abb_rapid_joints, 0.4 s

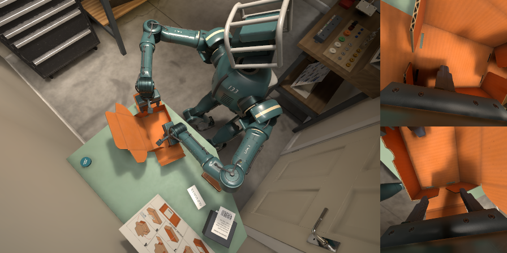R joints 97 32 -93 99 94 -89 -24, 463 -107 88, 5 1 -100, 100 1 5, 77. L joints 101 33 -112 112 82 -52 83, 441 47 17, 22 -30 -93, -3 -95 30, 0. Torso joints 285. Base. Camera 517 336 981, -22 -27 -94, -90 43 8
T_ROB_R: MoveAbsJ [97.1,32.1,-93.0,99.3,94.0,-88.6,-23.6], vmax, fine, tool0;
T_ROB_R: g_MoveTo 76.9;
T_ROB_L: MoveAbsJ [100.7,32.9,-112.4,112.5,81.7,-51.8,83.0], vmax, fine, tool0;
T_ROB_L: g_MoveTo 0.0;
Set_torso [285.0];
Set_base [0.0,0.0,0.0];

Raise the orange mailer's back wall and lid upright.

T_ROB_R: MoveAbsJ [95.6,32.0,-93.8,98.6,94.2,-88.6,-22.4], vmax, fine, tool0;
T_ROB_R: g_MoveTo 40.5;
T_ROB_L: MoveAbsJ [98.5,32.7,-113.9,111.8,78.6,-49.9,84.6], vmax, fine, tool0;
T_ROB_L: g_MoveTo 0.4;
Set_torso [283.0];
Set_base [0.1,0.0,0.0];
